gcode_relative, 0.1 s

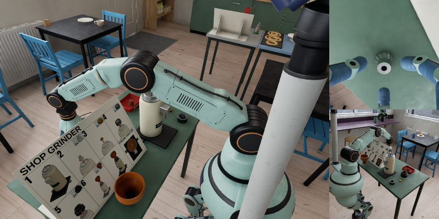R 613 153 50, 0 -1 -100, -42 91 -1, 52, tips 0 -34 146, 30 17 146, -30 17 147. Base. Camera 35 508 742, 32 -70 -64, -89 -46 6

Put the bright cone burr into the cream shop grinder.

G91 G1 X0.1 Y0.3 Z-6.9 A0.0 B0.0 C0.0 S45.4
M100 (thumb) 0.0 5.1 1.0
M100 (index) -4.1 -2.1 1.1
M100 (middle) 5.9 -2.9 -0.1
